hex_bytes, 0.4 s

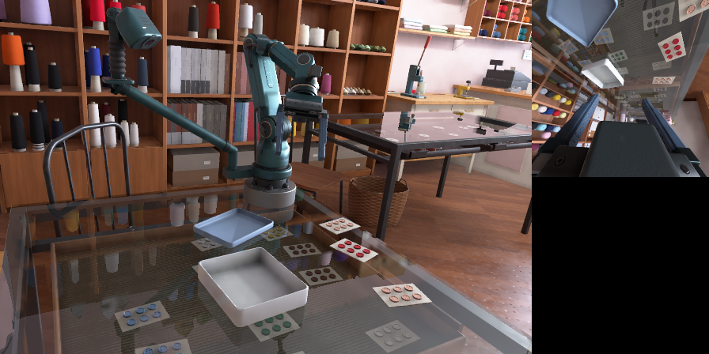R 90 215 825, -3 73 -69, 100 7 3, 80. Camera 426, 3 32 95, 100 -8 0

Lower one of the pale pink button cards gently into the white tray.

AC9A4F8DE871AF0C0B000
